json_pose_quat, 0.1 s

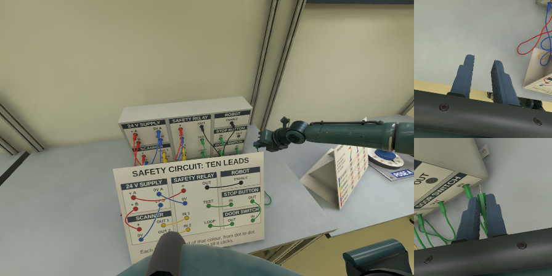R 560 -349 116, 60 22 -77, -18 -90 -40, 10. L 339 423 367, 44 0 -90, -1 -100 0, 25. Base. Head -12 40. Camera 112 -18 582, 75 -16 -64, -21 -98 0
{"right": {"position": [0.560, -0.349, 0.116], "rotation": [0.166, -0.928, 0.152, -0.297], "gripper": 0.010}, "left": {"position": [0.339, 0.423, 0.367], "rotation": [0.001, 0.974, -0.003, 0.227], "gripper": 0.025}, "base": [0.000, 0.000, 0.000], "head": [-0.208, 0.699]}

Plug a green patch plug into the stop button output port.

{"right": {"position": [0.561, -0.305, 0.133], "rotation": [0.256, -0.916, 0.105, -0.290], "gripper": 0.000}, "left": {"position": [0.339, 0.423, 0.366]}}
